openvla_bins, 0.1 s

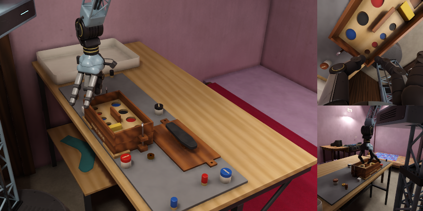R -263 -54 1518, -2 86 51, -32 48 -82, 24, tips 0 -24 176, 30 125 157, 0 22 178, -30 125 157. Camera 891, 2 -86 -51

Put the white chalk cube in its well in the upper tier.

118 124 142 127 146 139 39 128 128 128 128 128 128 128 128 128 128 128 128
